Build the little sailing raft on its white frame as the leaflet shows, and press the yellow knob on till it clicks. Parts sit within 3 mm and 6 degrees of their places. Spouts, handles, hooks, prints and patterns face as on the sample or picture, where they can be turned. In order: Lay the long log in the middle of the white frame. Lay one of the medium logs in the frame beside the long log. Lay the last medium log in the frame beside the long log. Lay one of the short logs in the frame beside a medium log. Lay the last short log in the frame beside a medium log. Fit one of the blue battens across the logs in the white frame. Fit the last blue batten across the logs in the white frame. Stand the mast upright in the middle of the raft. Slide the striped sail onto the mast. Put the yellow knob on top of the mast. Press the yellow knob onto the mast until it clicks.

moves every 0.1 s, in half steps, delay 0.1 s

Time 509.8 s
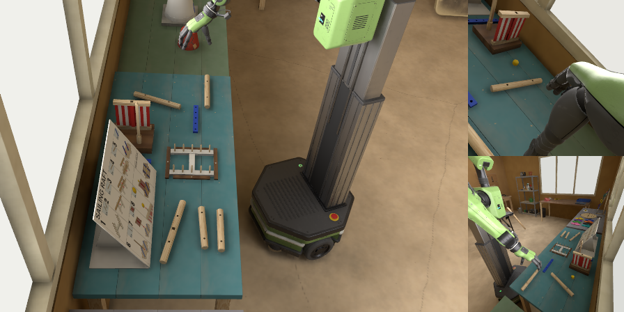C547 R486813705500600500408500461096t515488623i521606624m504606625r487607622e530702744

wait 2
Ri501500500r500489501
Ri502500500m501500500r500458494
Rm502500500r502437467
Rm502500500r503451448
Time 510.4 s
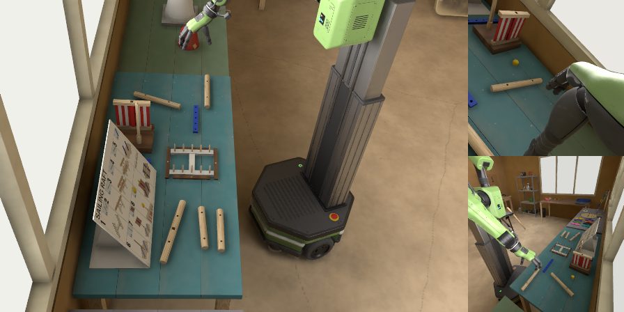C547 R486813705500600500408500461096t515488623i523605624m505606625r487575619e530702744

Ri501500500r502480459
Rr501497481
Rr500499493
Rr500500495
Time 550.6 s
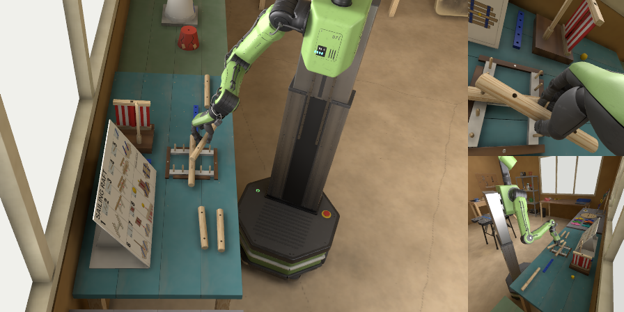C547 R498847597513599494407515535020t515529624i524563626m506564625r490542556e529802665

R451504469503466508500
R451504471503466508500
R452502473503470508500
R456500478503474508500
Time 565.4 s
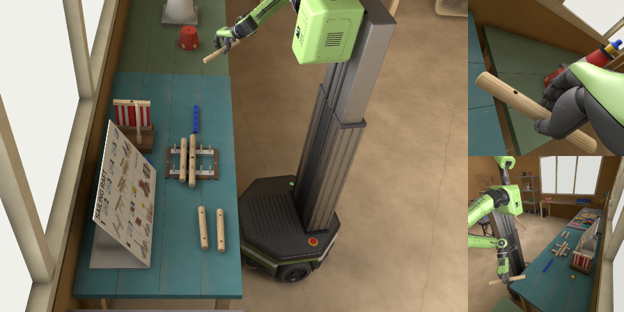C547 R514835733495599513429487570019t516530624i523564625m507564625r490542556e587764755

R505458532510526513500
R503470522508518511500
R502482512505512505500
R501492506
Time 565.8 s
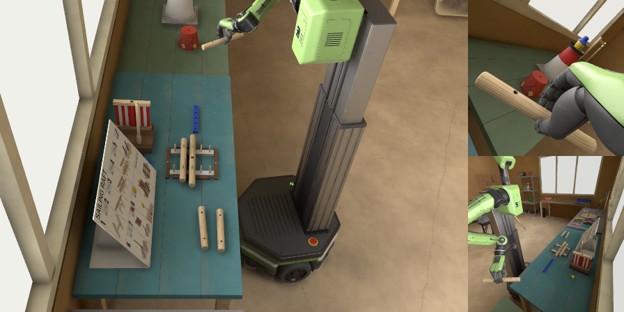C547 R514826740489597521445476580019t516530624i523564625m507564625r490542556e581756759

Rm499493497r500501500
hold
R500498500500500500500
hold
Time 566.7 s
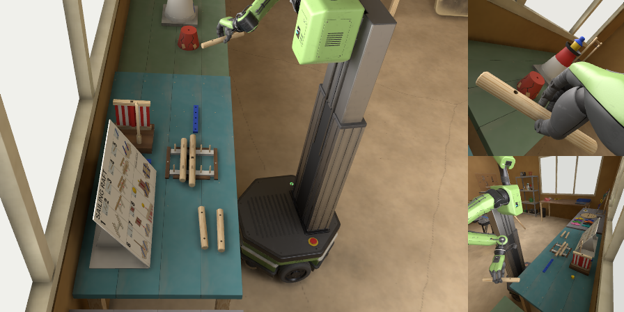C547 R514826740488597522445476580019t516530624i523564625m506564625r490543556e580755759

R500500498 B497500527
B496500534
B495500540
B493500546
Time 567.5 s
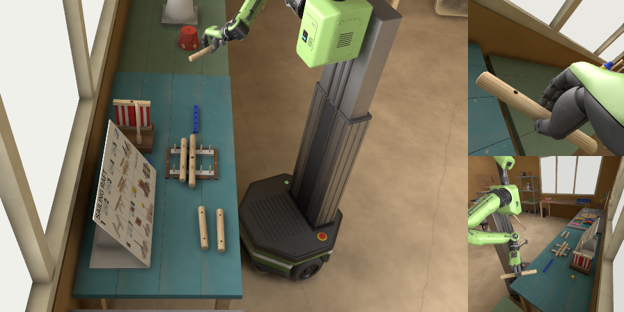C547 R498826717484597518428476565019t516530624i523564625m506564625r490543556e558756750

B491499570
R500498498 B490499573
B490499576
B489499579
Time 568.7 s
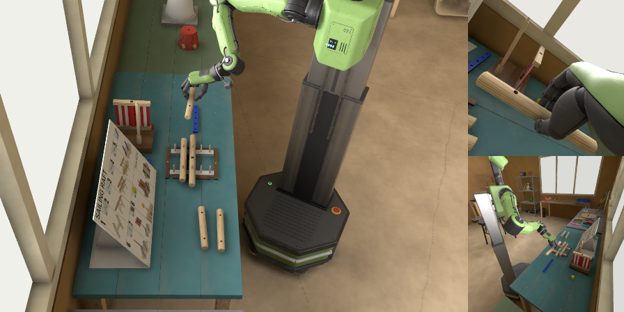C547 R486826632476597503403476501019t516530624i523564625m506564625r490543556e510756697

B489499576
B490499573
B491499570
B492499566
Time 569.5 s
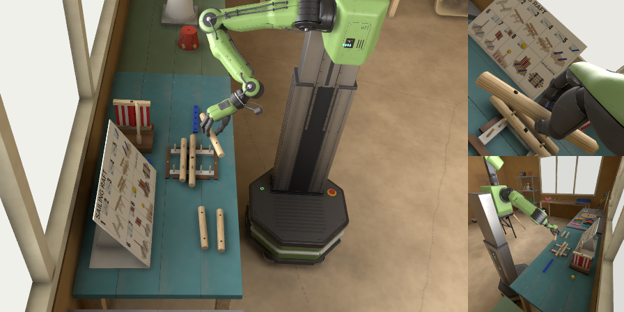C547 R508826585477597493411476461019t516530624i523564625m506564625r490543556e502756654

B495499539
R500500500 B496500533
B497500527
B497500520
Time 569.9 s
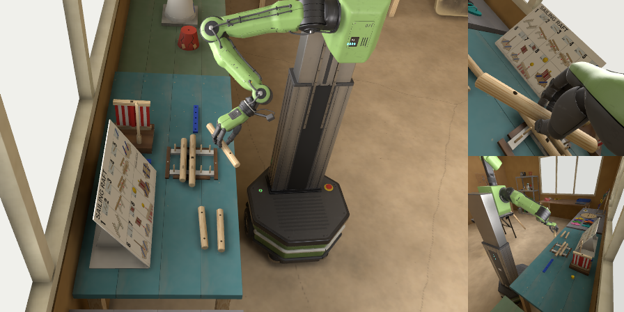C547 R518826574478597490417476450019t515530624i524564625m506564625r490543556e504755642

B498500514
R500500502
hold
R500500500
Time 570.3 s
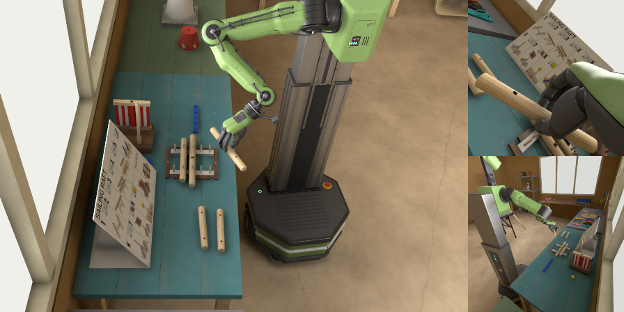C547 R522826571478597489419476446019t515530624i524564625m506564625r490543556e505755637

hold
hold
R492504503500504500500
R483512507500510500500
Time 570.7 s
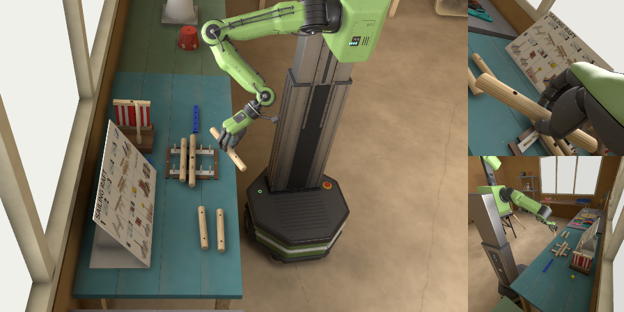C547 R521827571478597489419476447019t515530624i524564625m506564625r490543556e505755637

R471524512498518498500
R460534518498524498500
R451542527498528500500
R448546534498532500500
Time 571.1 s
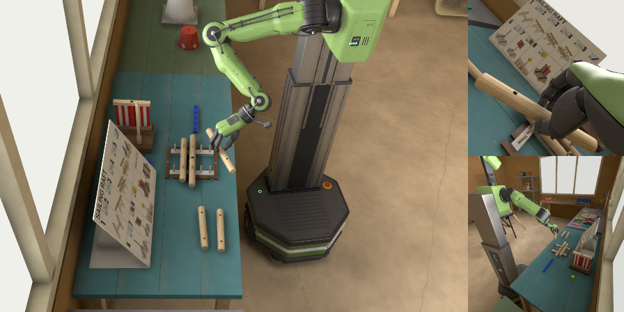C547 R514833574477597491412476460019t515530624i524564625m506564625r490543556e506759640

R449548538498534500500
R453550541498532500500
R458548544498530500500
R466542543498528500500
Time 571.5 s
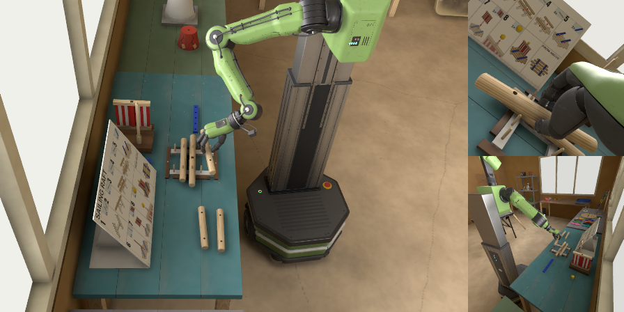C547 R503844583476597495405475483019t515530624i524564625m506564625r490543556e510766647

R477530534500520502500
R485518522500512502500
R494508511500506500500
hold
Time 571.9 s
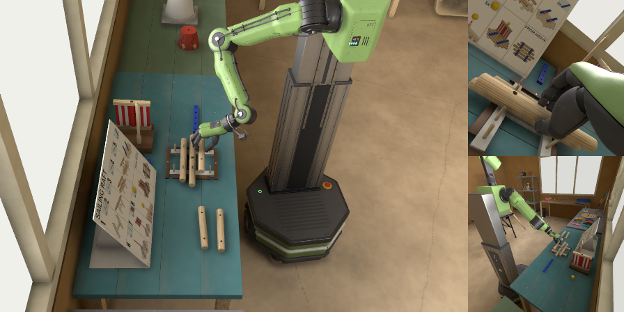C547 R498850589475597498403475496019t515530624i524564625m506564625r490543556e512771650

hold
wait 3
R502500498
hold
hold
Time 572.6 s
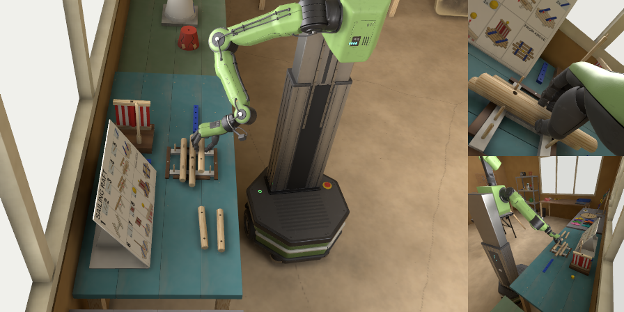C547 R498850589475597499403475496019t515530624i524564625m506564625r490543556e513771650

R500498500
hold
Rt502512496i499494498
R500498500
R502494500
R502492500498500502500
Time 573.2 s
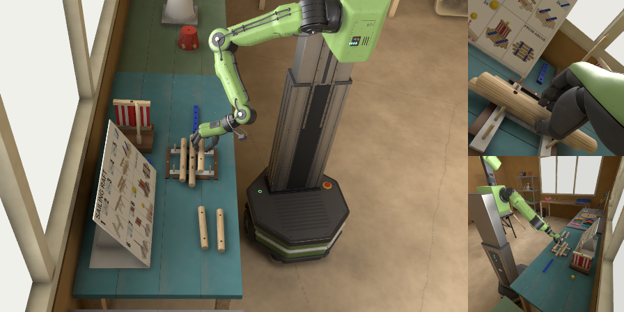C547 R499849589475597498403475496019t516530624i524564625m506564625r490543556e512771650

R502490500
R502492500
R500494500
R500496500498500500500
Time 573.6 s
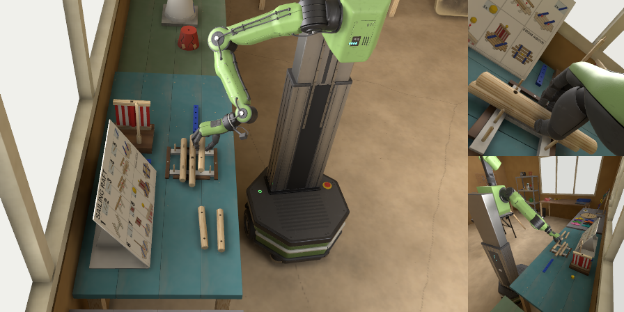C547 R499848589474596498404474496019t516530624i524564625m506564625r490543556e512770650

hold
hold
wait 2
R500504500
R500518500e502520500
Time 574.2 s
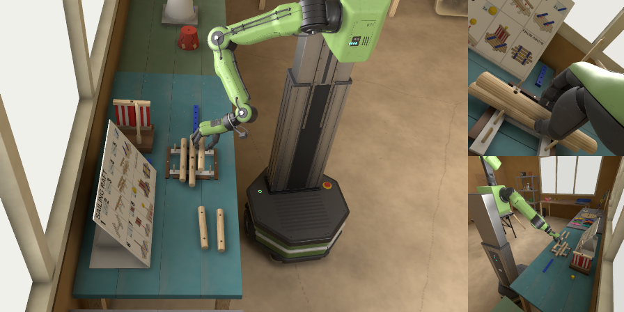C547 R499848589474596497404474496019t516530624i524564625m506564625r490543556e511769650

R502534500e502538500
R502548500e502550502
R502550500e504550501
R502548500e502548502
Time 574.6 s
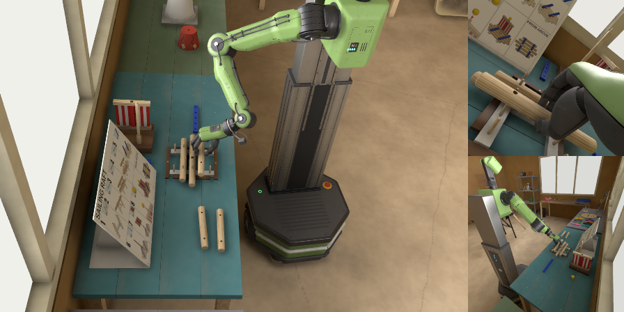C547 R499856589474597497404474496019t516530624i524563625m506564625r490543556e512776650

R502536500e498542498
R500520500500500502500e498524498
hold
hold
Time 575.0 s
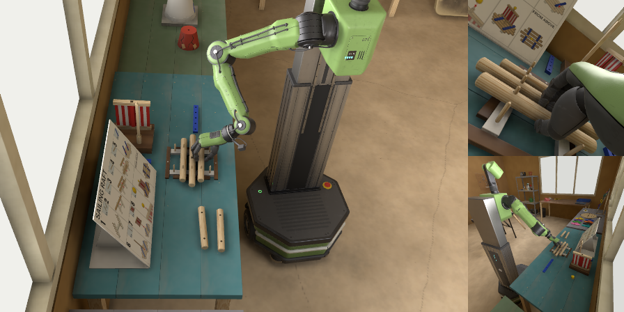C547 R499862589473596497404473496019t516530624i524563625m506564625r490543556e512784650

hold
hold
Rt500508498i499496499m500496498
Rt500502500i500499500m500499500
Rt500499500i500501500m500501500
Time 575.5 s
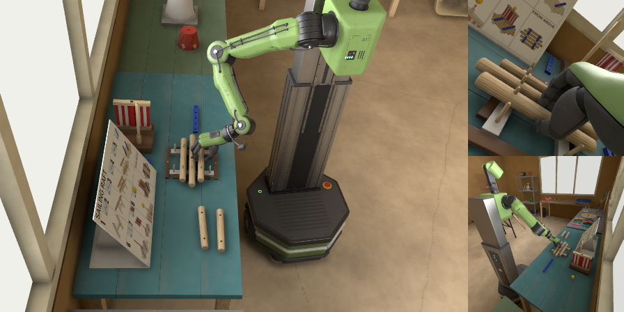C547 R499862589473596497404473496019t516530624i524563625m506564625r490543556e512784650

Rt500498500i500502500m500502500
Rt500498500i500503500m500503500
hold
Ri500501500m500502500
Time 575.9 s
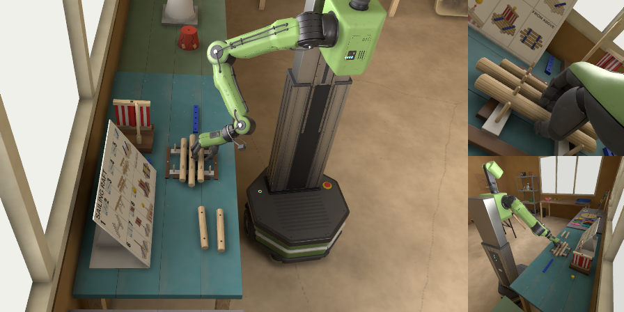C547 R499862589473596497404473496025t515527624i524567625m506566625r490543556e512784650

Rm500502500
hold
R500496500m500502501
R502488500500500502500
R502474500499500506500
R503460495499500510500m500501500r500499503
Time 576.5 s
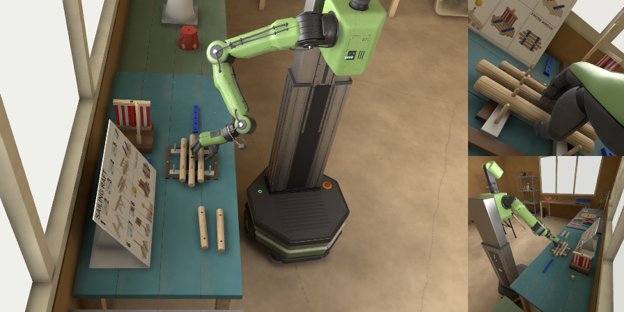C547 R499859589471596497404471496026t515527624i524567625m506568626r490543556e511782649

R506446483500502512500t500499500i500501500r500497506
R512440468502502514500r500497507
R516444445505504509500r500499506
R518452427508506503500i500501500r500500504
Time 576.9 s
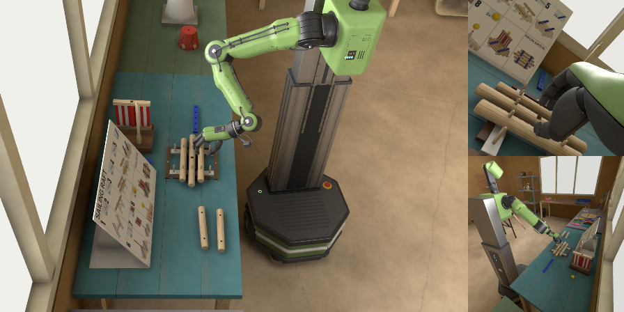C547 R500849584464593498407464497027t515526624i524567625m506569626r490540562e509781645

R510470416507506495500
R497486409507506491500
R478504406502506488500r500500501
R464520406500506486500
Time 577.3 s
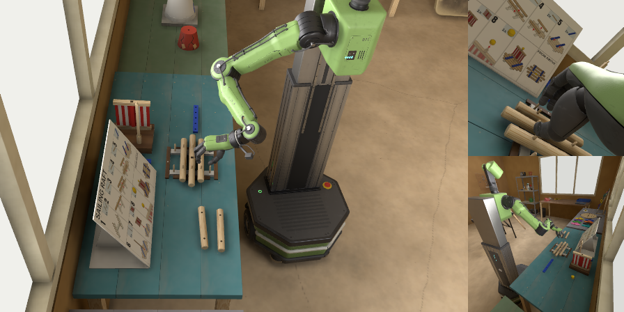C547 R501844563469595505405469501028t515526624i524568625m506569626r490540565e518795630

R462526404497504482500
R467526400497502480500
R477526398497498478500
R489524398497496476500
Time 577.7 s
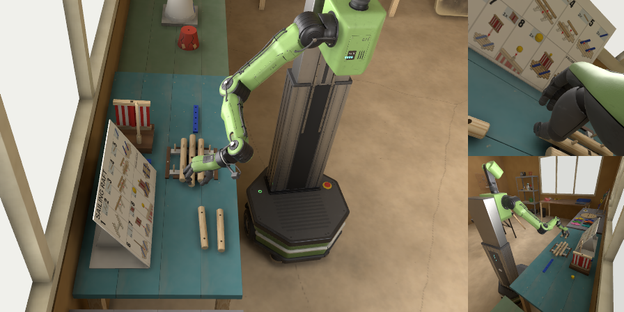C547 R495849544482598506402482503028t515526624i524568625m506569626r490540566e525800617

R504520398496492474500
R516518399496488474500
R529512405497486476500
R534506416497486478500
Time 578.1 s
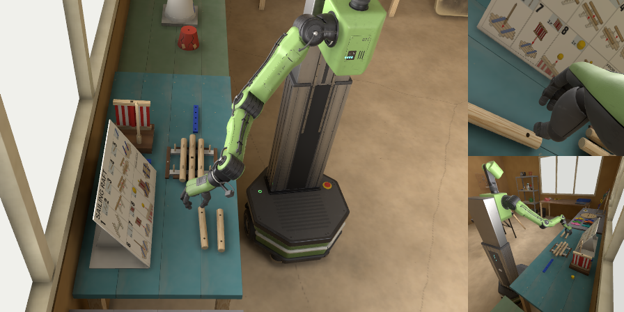C547 R497853522502600504400502497028t515526624i524568625m506569626r490540566e537800596

R530502439496488484500
R521500463497492492500
R510500484497496496500
hold
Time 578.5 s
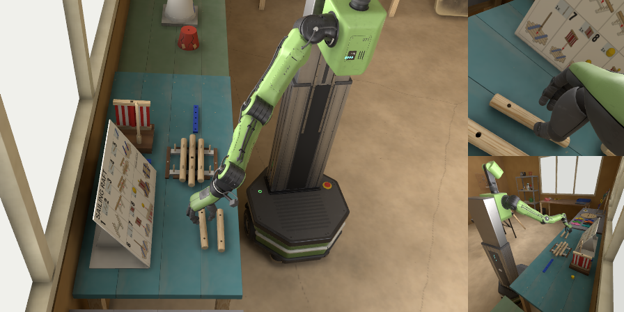C547 R504854510512599503401512489028t515526624i524568625m506569626r490540566e544794583

hold
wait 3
R498500500
hold
hold
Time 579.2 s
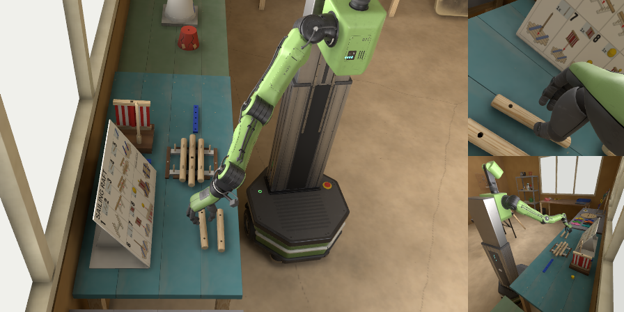C547 R503854510512599503401512489028t515526624i524568625m506569626r490540566e544794583

hold
R500496502
R500490502e500492500
R500488500e500488500
hold
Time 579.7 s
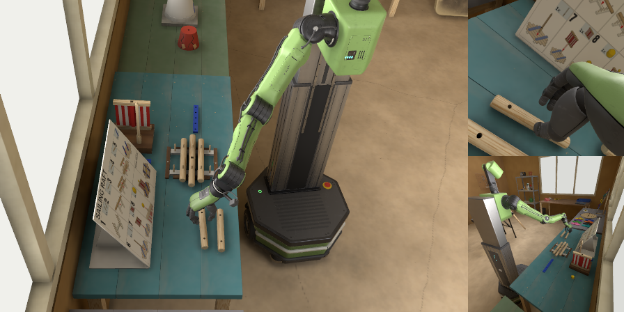C547 R503853510512599503401512489028t515526624i524568625m506569626r490540566e544793583

hold
hold
hold
R500506502t500496500i500503500m500503499
R500514502
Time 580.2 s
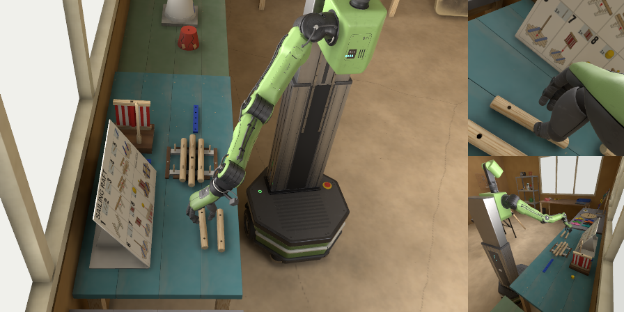C547 R503852510512599503401512489028t515526624i524568625m506569626r490540566e544792583

R500524502500498498500m500502500
R500530502t500499500
R501532504500500498500
R501532504499500496500
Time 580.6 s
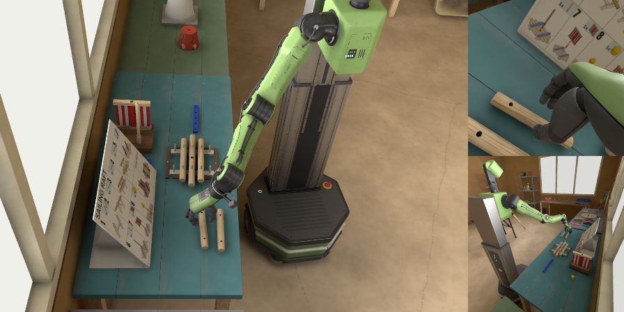C547 R503857510513599503402513488034t515522624i524571625m506571625r490540566e545792582

R501528504
R501522504
R501518504500500498500
R501516504
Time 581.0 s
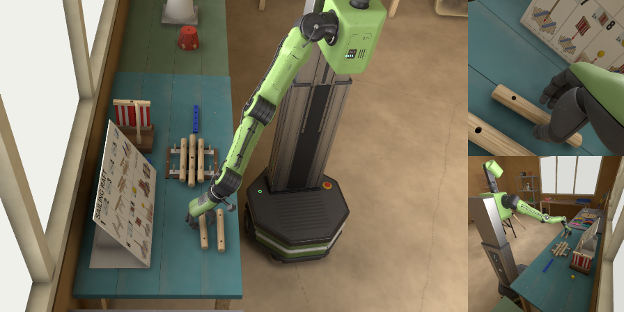C547 R503864511515599503402515488035t515522624i524571625m506571625r490540566e546792580

R500510502
R500506502
hold
hold
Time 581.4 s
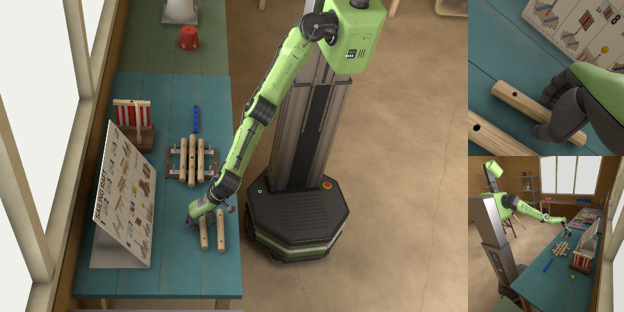C547 R503866512515599503402516488035t515522624i524571625m506571625r490540566e547792580

hold
Rt500505500i500496500m500495500
hold
Ri500496500m500495500
Rt500504500i500496500m500495500
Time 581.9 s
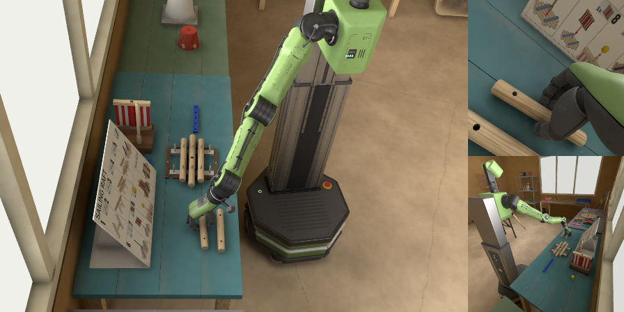C547 R503866512515599503402516488026t515527624i524567625m506567625r490540566e547792580

Rt500504500i500496500m500495500
Rt500504500i500496500m500495500
Rt500499500i500496500m500500499
Rt500504499i500499500m500498499
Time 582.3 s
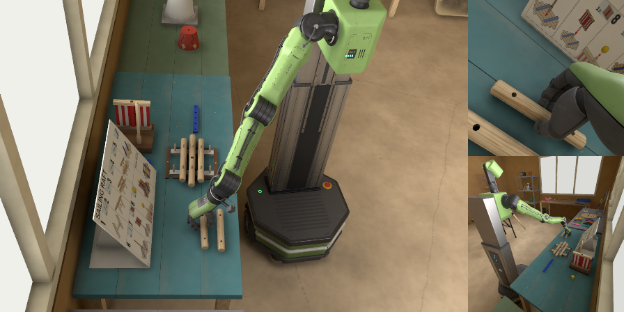C547 R503866512515599503402516488022t515527625i524563625m507563626r490540566e547792580

Rt500510497i499498499m500496498r500500498
Rt501515496i499496498m499493498r500500497
Rr500500497
Ri499495499r500500497
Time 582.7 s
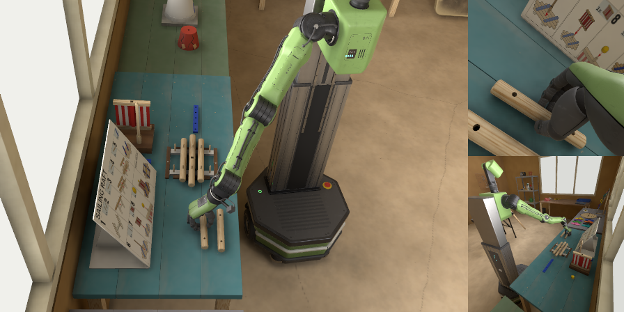C547 R503866512515599503402516488019t515529624i523564625m506563625r490540564e547792580

Rm500493497r500500497
Rt501512497r500500497
Ri500494498r500500497
R500498498
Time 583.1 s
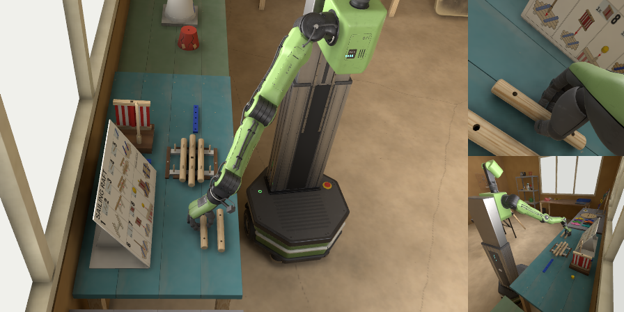C547 R503866512515599503402516488019t515529624i523564625m506563625r490540560e547792580

R500494498r500501498
R499484496
R501472496500500502500
R503458493501500504500i499496499r500501498
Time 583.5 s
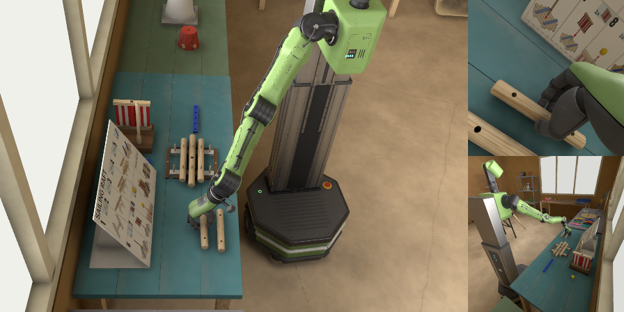C547 R503863511515599503402515488019t515529624i524563625m506562625r490541558e547791580

R509448491501496504500
R520448485503490504500
R535456477502482502500
R547468473504474499500
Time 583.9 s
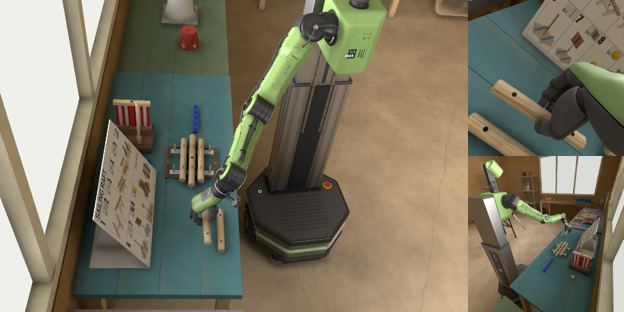C547 R507852508512599505403512481019t515529624i523563625m506562625r490542556e545793582

R553478472504470499500
R545484477502474500500
R532490485502482500500
R519494491500490500500
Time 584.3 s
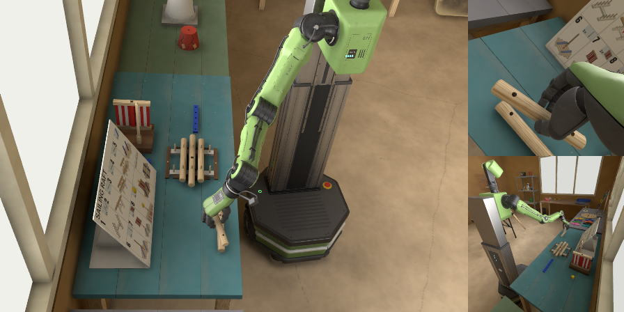C547 R516848504511599509407513464019t515529624i523563625m506562625r490542556e548794582

R507496495500496500500
R502500498
hold
hold
